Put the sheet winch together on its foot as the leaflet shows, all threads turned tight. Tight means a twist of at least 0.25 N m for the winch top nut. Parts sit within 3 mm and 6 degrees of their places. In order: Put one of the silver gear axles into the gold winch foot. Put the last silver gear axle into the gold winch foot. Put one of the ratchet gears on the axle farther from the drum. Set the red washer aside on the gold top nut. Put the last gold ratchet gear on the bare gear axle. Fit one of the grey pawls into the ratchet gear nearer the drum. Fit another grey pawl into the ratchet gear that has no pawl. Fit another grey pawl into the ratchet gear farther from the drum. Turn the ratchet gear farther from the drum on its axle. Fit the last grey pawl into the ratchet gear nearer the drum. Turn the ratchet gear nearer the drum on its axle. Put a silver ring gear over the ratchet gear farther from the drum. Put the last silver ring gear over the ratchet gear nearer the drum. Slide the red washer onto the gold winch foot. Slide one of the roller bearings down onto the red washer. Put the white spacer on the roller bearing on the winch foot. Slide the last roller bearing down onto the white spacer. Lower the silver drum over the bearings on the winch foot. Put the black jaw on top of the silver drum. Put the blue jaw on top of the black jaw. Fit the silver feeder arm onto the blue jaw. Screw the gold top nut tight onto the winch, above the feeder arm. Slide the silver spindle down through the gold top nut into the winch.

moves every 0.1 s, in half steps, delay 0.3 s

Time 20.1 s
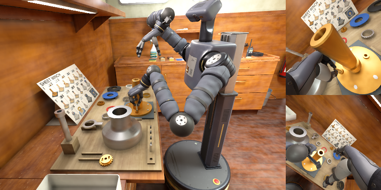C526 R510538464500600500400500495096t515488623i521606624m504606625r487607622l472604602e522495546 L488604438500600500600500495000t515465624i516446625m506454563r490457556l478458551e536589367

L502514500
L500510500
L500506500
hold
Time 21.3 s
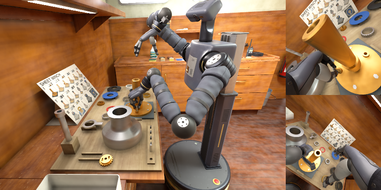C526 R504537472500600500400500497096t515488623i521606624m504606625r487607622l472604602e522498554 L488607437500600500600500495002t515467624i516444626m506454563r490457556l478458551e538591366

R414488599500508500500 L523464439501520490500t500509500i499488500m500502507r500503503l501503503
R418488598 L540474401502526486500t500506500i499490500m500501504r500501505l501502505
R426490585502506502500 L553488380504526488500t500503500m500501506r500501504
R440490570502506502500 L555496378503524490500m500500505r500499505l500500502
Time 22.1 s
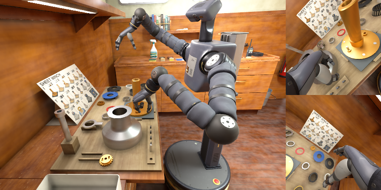C526 R472533509500600500400500505096t515488623i521606624m504606625r487607622l472604602e528512578 L501600406510600501595491469018t515476624i515430626m507456572r490459563l478461556e569572338

L509518376501520508500l500500502e574350506
L504518381501518510500
L502522411499516510500l501500501
L501524446499514508500m500500501
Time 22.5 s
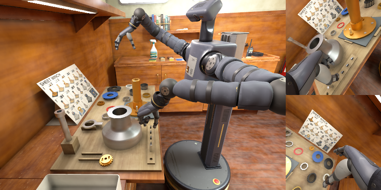C526 R472533509500600500400500505096t515488623i521606624m504606625r487607622l472604602e528512578 L505603379506600500589495454018t515477624i515430626m507456573r490460566l478461558e593537333

L501518476499508504500
L501508494
hold
hold
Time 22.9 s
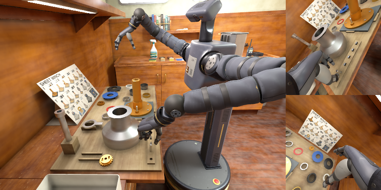C526 R472533509500600500400500505096t515488623i521606624m504606625r487607622l472604602e528512578 L505607366500600500585500447018t515477624i515430626m507457574r490460566l479461559e597532334

hold
hold
L500508502t500496500i500505500
L497516504500502500500
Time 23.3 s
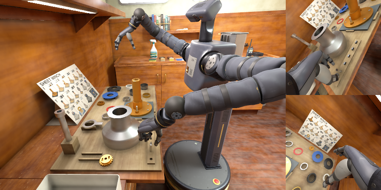C526 R472533509500600500400500505096t515488623i521606624m504606625r487607622l472604602e528512578 L505608366500600499584500447018t515477624i515430626m507457574r490460566l479461559e597532334

L497520504t500496500i500506500
L498518500t500496500i500506500
L500514498i500506500
L500510500t500497500i501506500
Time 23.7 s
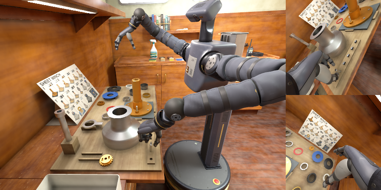C526 R472533509500600500400500505096t515488623i521606624m504606625r487607622l472604602e528512578 L505610367500600500584500446012t515473624i515435626m507456574r490460566l479461559e596534334

Lt500497500i501506500
Lt500496500i501506500
L500500500t500496500i501506500
Lt500496500i501506499
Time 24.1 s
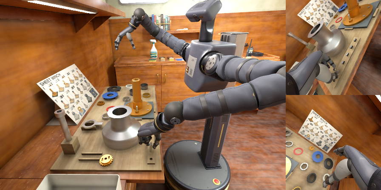C526 R472533509500600500400500505096t515488623i521606624m504606625r487607622l472604602e528512578 L505613366500600499584500446005t515469624i516442626m507456574r490460566l479461559e595535333

Lt500499500i500503499
Lt501494498i501507497m500500498r500500499l500500499
Lt501490497i501510496m500500497r500500497l500500497
Lt501488496i502511496m500500497
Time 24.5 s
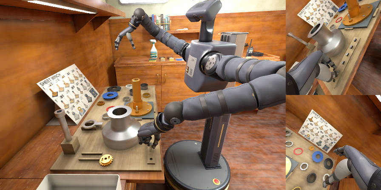C526 R472533509500600500400500505096t515488623i521606624m504606625r487607622l472604602e528512578 L505613366500600499584500446001t515468625i517446626m507456574r490460566l479461559e595535333

Lt501488496i502512496m500500497r500500497
Lt501490497i502510497m500500497r500500497l501499498
Lt501495499i501506498m500500497l501499498
Lm500500497r500500497l500499498e504508499
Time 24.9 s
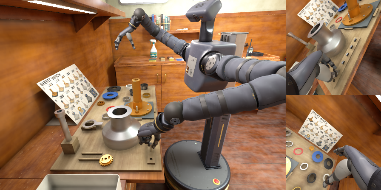C526 R472533509500600500400500505096t515488623i521606624m504606625r487607622l472604602e528512578 L505613366500600499584500446000t515466624i517447626m507456571r490460563l479461556e595535333

Lm500500497r500499498l500499498e510518497
Le510520497
Le510520497
hold
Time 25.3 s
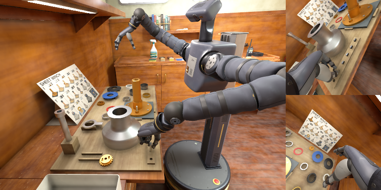C526 R472533509500600500400500505096t515488623i521606624m504606625r487607622l472604602e528512578 L505613366500600499584500446000t515467624i517447626m507456567r490459560l479460554e596537333

Le504514499
Le504516499
Le504516499
Le508516497
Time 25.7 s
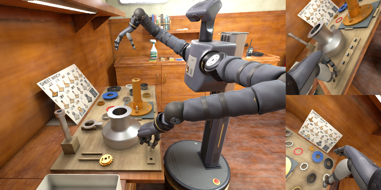C526 R472533509500600500400500505096t515488623i521606624m504606625r487607622l472604602e528512578 L505613366500600500584500446000t515467624i517447626m507456566r490459559l479459553e597540333

hold
Re500500500 Le504514501
hold
Re500500500 Le504516501
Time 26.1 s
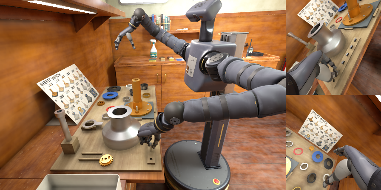C526 R472533509500600500400500505096t515488623i521606624m504606625r487607622l472604602e528512578 L505613366500600499584500446000t515467624i517447626m507456566r490459559l479459553e598544333

hold
Re500500500 Le504516501
hold
Re500500500 Le504516501
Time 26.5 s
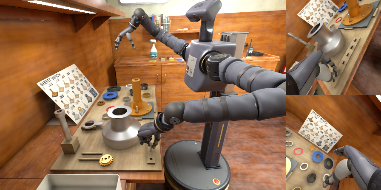C526 R472533509500600500400500505096t515488623i521606624m504606625r487607622l472604602e528512578 L505613366500600499584500446000t515467624i517447626m507456566r490459559l479459553e599546333

hold
Le506516503
Re504494501
Re504492501 Le506520503
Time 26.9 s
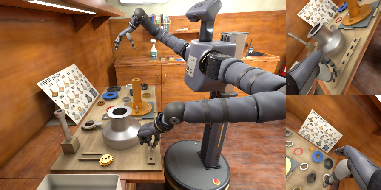C526 R472533509500600500400500505096t515488623i521606624m504606625r487607622l472604602e528512578 L505613366500600499584500446000t515467624i517447626m507456566r490459559l479459553e599549333

Lt502494498i500504498
Le508528503
Le506526503
Lt499498499i500504499r499499499e504524503
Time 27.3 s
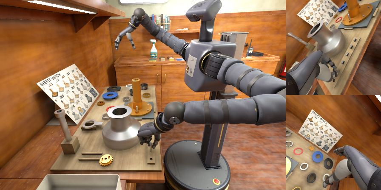C526 R472533509500600500400500505096t515488623i521606624m504606625r487607622l472604602e528511578 L505613366500600500584500446000t515467624i517447625m507456566r490459559l479459553e600553333

Lt499497500i501505499m500499499e501528504
Lt499500501i500499501m499500508r500501507l500502506e505532505
Lt499499501
Lt500497501
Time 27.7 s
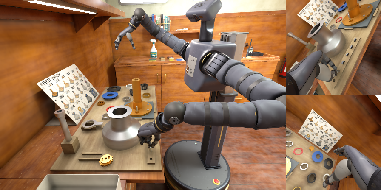C526 R472533509500600500400500505096t515488623i521606624m504606625r487607622l472604602e528511578 L505613366500600499584500446000t516463623i517451624m507456566r490458559l479459553e601558334

Ll500500502
Lt500495500i500501500
Lt500498500
Lt500493498i501507498m500500499r500500499l501500499
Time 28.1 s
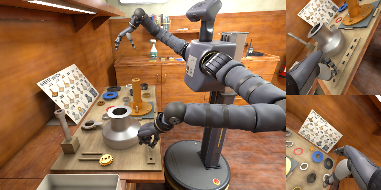C526 R472533509500600500400500505096t515488623i521606624m504606625r487607622l472604602e528511578 L505613366500600500584500446000t515462625i517448625m506456574r490460566l479461559e601561334

L500494500t500495498i501506498m501500497r500500497l501500497
L500486500
Lm500500497r500500497l500500497
Lm500500497r500500497l500499498
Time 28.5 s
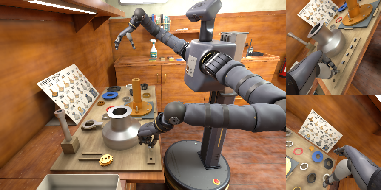C526 R472533509500600500400500505096t515488623i521606624m504606625r487607622l472604602e528511578 L505612366500600500584500446000t515460625i517449626m506456573r490460565l479461558e601561334

Lr500499498
Lt500497499i500503499
L500498500t500504500i499495501m500500501r500500501l500500501
L500494500t500513500i499485501m500500504r500500502l500500502e502492498
L500492500t500516500i498479501m500500505e500488498
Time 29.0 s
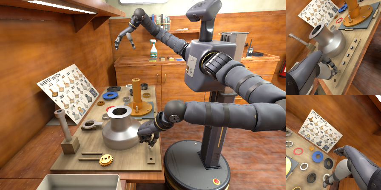C526 R472533509500600500400500505096t515488623i521606624m504606625r487607622l472604602e528511578 L505611366500600500584500446000t515460624i517449625m506456569r490459561l479460555e601561334

L500490500i499485499m500500504r500500502l500500502e500490498
L500488500i499493499r500500502l500500502e502492498
L502488502
Lr500500502
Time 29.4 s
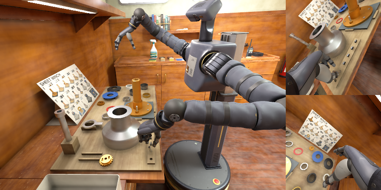C526 R472533509500600500400500505096t515488623i521606624m504606625r487607622l472604602e528511578 L505610366500600499584500446016t515475624i515431626m506456573r490459563l479460557e601559334

L500498500l500501501
hold
hold
L497496494511500493500
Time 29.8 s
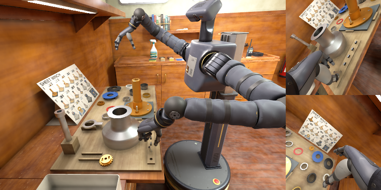C526 R472533509500600500400500505096t515488623i521606624m504606625r487607622l472604602e528511578 L505608366500600500584500446019t515477624i515430625m506456574r490459566l478461559e601558334

L496492487524500487500l501500500e478478495
L493494481533500482500e469462492
L491500481535500479500
L490506484529500484500
L493508491519500491500
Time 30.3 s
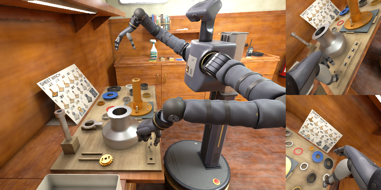C526 R472533509500600500400500505096t515488623i521606624m504606625r487607622l472604602e528511578 L505607365506599511584501446019t515477624i515430625m506456574r490459566l479461559e598554333

L498506498511498495500
L502502500
L502500500500500500500
hold
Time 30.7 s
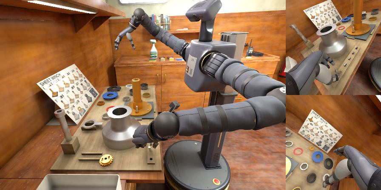C526 R472534509500600500400500505096t515488623i521606624m504606625r487607622l472604602e528511578 L503608363516594529584502446019t515477624i515430625m506456574r490459566l479461559e592550332

hold
L500510500t500495500i500505500
L500518500
L502520500t500495500i500505500
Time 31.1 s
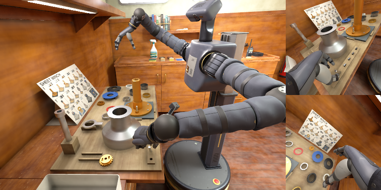C526 R472533509500600500400500505096t515488623i521606624m504606625r487607622l472604602e528511578 L503608363516594530584502446019t515477624i515430625m506456574r490459566l479461559e592550332

L500516502t500496500i500505500
L500512502t500496500i500505500
L500510500t500496500i501506500
Lt500496500i501506500
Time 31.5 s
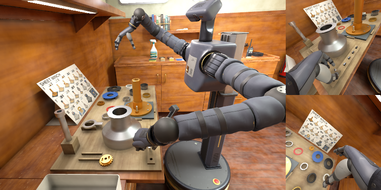C526 R472533509500600500400500505096t515488623i521606624m504606625r487607622l472604602e528511578 L504612363517594530584502446011t515472624i515435626m506456574r490459566l479461559e591550332

Lt500496500i501506500
Lt500496500i501506500
Lt500496500i501506500
Lt500497499i500504499
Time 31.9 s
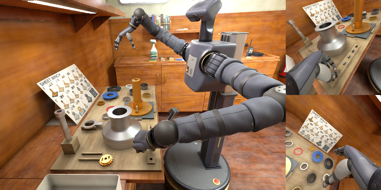C526 R472533509500600500400500505096t515488623i521606624m504606625r487607622l472604602e528511578 L503613363517594530584502446003t515467624i516442626m506456574r490459566l479461559e591550332

Lt501493497i501508496m500500498r500500498l500500499
Lt501488495i502512494m500500497r500500497l500500497
Lt501486495i502512494m500500497
Lt501486496m500500497r499500497l501500497
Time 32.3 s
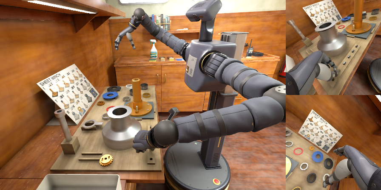C526 R472533509500600500400500505096t515488623i521606624m504606625r487607622l472604602e528511578 L503613363516594530584502446001t515467625i516445626m506456574r490459566l479461559e591550332

Li502513495m500500497r499500497l501499498
Lm500500497l501499498
L500492502m500500497r500500497l500500498
L500482500
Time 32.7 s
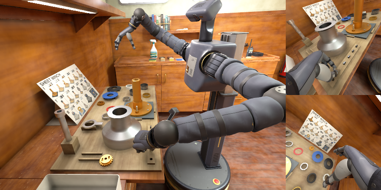C526 R472533509500600500400500505096t515488623i521606624m504606625r487607622l472604602e528511578 L503613363516594530584502446000t515465624i516445625m506456570r490459562l479461556e591550332

L500470500500502500500m500500497r500499497l500500498
L500464502498506500500
L501472510495520503500
L501480522493536507500t502488496m500499497r500499498l500499499
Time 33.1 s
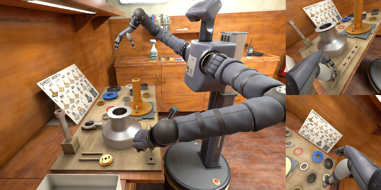C526 R472533509500600500400500505096t515488623i521606624m504606625r487607622l472604602e528511578 L503611363517594530584502446000t515465624i516445625m507456567r490460559l479461554e591550332

L503484549490550511500
L506482574490560513500
L509478594488566512500r500499499l500499499
L511478607486566514500
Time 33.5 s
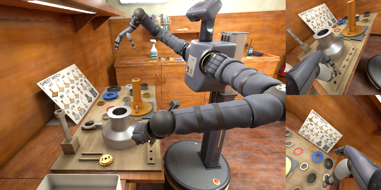C526 R472533509500600500400500505096t515488623i521606624m504606625r487607622l472604602e528511578 L504605366518596522572503431000t515465624i516445625m507455564r490458557l478460552e587547332

L513480613486566514500
L515482613488566514500
L513480613488566512500
L512480615486564512500
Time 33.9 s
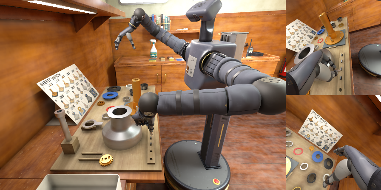C526 R472533509500600500400500505096t515488623i521606624m504606625r487607622l472604602e528511578 L506601386514599505532500405000t515465624i516445625m507455563r490457556l478458551e574541334

L512480615486564512500
L512482615486564512500
L510482616486566512500
L508484618486566510500e385456601
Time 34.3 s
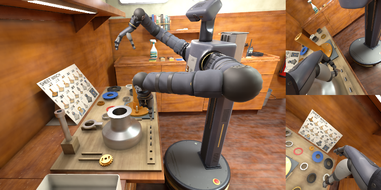C526 R472533509500600500400500505096t515488623i521606624m504606625r487607622l472604602e528511578 L508598407505599491490492401000t515465624i516445625m507455563r490457556l478458551e559535339

L502490619487566506500e389460618
L497494621486566502500e394472637
L488500615486566496500e405492646
L479506608489566490500e421508649
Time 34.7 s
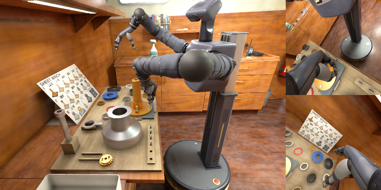C526 R472533509500600500400500505096t515488623i521606624m504606625r487607622l472604602e528511578 L509594435488597481441477423000t515465624i516445625m507455563r490457556l478458551e529524362

L465512590494566485500
L450516572499564482500
L437520546507562477500
L434522523514560474500e479550578
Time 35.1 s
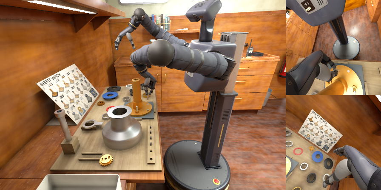C526 R472533509500600500400500505096t515488623i521606624m504606625r487607622l472604602e528511578 L506594459482596480411475463000t515465624i516445625m507455563r490457556l478458551e512526393

L447520507517552476500e491530553
L466516499517542480500e495524534
L482518498512526488500
L494520499507514495500
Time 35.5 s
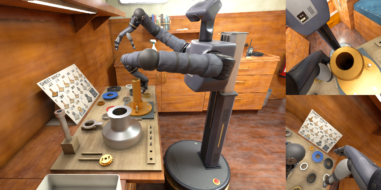C526 R472534509500600500400500505096t515488623i521606624m504606625r487607622l472604602e528511578 L494598468493599492400494505000t515465624i516445625m507455563r490457556l478458551e507536411

L498514500
hold
L500500498t503487496
hold
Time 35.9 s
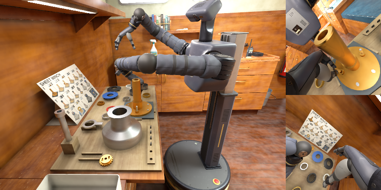C526 R472533509500600500400500505096t515488623i521606624m504606625r487607622l472604602e528511578 L491602468501600500402501522000t515465624i516445625m507455563r490457556l478458551e507540413

hold
L500500500
hold
hold
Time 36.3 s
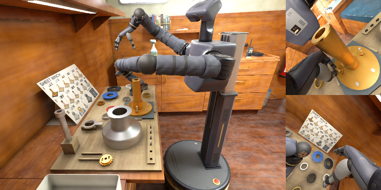C526 R472533509500600500400500505096t515488623i521606624m504606625r487607622l472604602e528511578 L491603468500600500402500522000t516465624i516445625m507455563r490457556l478458551e507540413

L500502500502500502500
L500506500503500505500
L500506498
L502504498502500500500
L500506500
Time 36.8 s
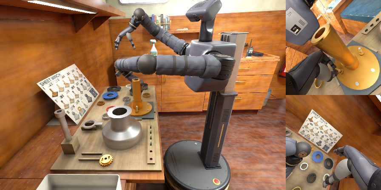C526 R472533509500600500400500505096t515488623i521606624m504606625r487607622l472604602e528511578 L490603468499600501402499522000t516465624i516445625m507455563r490457556l478458551e507540412

L500508500
L500512500
L500514500
L500510500
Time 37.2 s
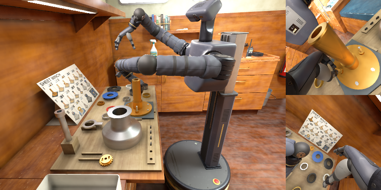C526 R472533509500600500400500505096t515488623i521606624m504606625r487607622l472604602e528511578 L490604468499600502402498522000t516465624i516445625m507455563r490457556l478458551e506541412

L500506500
hold
hold
hold
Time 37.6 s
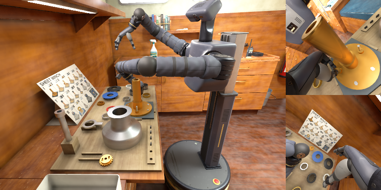C526 R472533509500600500400500505096t515488623i521606624m504606625r487607622l472604602e528511578 L490607468499600502402498522000t516465624i516445625m507455563r490457556l478458551e506542412

Rm500499500
Ri498500500m500485500r500492501l500499501
Ri496500500m500453485r500462496l502480507
Ri495500500m501445465r502437471l505448498
Rm502458453r502446450l507437471
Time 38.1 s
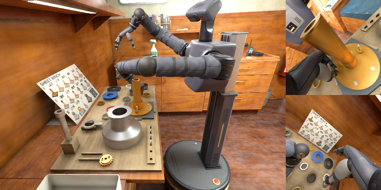C526 R472533509500600500400500505096t515488623i521606624m504603625r487605622l472604602e528511578 L490607468499600502402498522000t516465624i516445625m507455563r490457556l478458551e506542412

Ri498500500m502482464r502473451l505458452
Rr501495473l502487461
Rl500501482
Rr500501497
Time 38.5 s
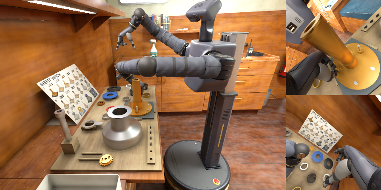C526 R472533509500600500400500505071t515488623i516604624m506545580r489540576l479538578e528511578 L490607468499600502402498522000t516465624i516445625m507455563r490457556l478458551e506542412

Rt500508501i500492501l501500498 Lt501494498i501507498
Rt500512501i500489501 L500498500t499500500i500501500
Rt500513501i500488501 L500496500t500502500i500499500
Rt500503501i500497501m500500499 Lt500503500i500498500
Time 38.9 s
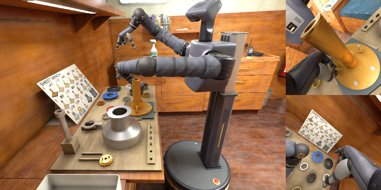C526 R472533509500600500400500505069t515489623i516603624m506543575r490540567l479539560e528511578 L490607468499600502402498522000t516465624i516445626m507455563r490457556l478458551e506542412

Rt500508501i500491501m500500498r500500498l500500499 L500490500498496500500t501503500i500496500
Rt500501500i500499500m500500499r501500500 L500480500496492499500t500507500i499490500m500500502r500501502l500501501
R494508497500504500500t500506500i500495500r500500499 L494472499492480499500t500515500i499483499m500503504r500503503l501503503e501478504
R483524490498510500500t500508500i500493500m500500497r500500497l500500498 L482470496486464498500t499522500i499477499m500500505r500502506l501502505
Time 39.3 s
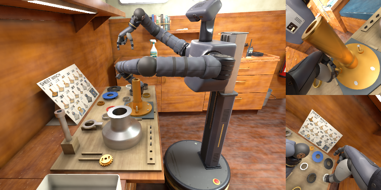C526 R472533509500600500400500505052t515500625i516592626m506544574r490540566l479539560e528511578 L490606468499600502402499521004t515468624i516442626m507455563r490457556l478458551e506542412

R467550479496520501500t500512500i500488500l501500497 L463472489482450500500t500521500i500478500m500502505r500501504
R448574471494530501500t500499499i500501499m500500501r500500501l500500501 L442476480480440499500m500500506l500500502
R438590465492536501500t500495499m500500503r500500502l500500502 L428482464482434501500i500493500m500500506r500500502l500500502
R435596463492538503500l500500502e454526451 L423488443483434504500t500502500e500498486
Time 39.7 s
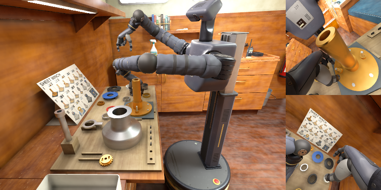C526 R469539507499600499401500512038t515510625i516583626m506544571r490540563l479539557e526513576 L487600467500600492400500497036t515488624i515419625m507456568r490460561l479461555e507539413

R436596463491538505500r500500501e455528447 L426492421487434506500r500500502e503494464
R438594463491538505500e454534441 L433494404491436507500r500500502l501500502e506496442
R438594463491540505500e454540435 L441500389495440505500r500500502e508500426
R437596461491540505500e455544429 L449502384499444506500r500500502e513500419
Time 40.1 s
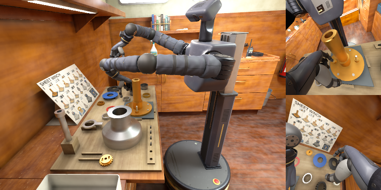C526 R455559499497600493408500539045t515505624i516588625m506544574r490540565l479539559e516518565 L471597455505598481413495450046t515495624i515412625m507456574r490460563l478461557e507539410

R437596461493538507500e460548424 L456504381501446506500l500500501e516502417
R438596463493538507500e465554420 L462504380501448504500e521504424
R440596465493540507500e468560413 L468504379501448504500e522508428
R440598465495540509500e475564406 L473504377502448502500e527510433
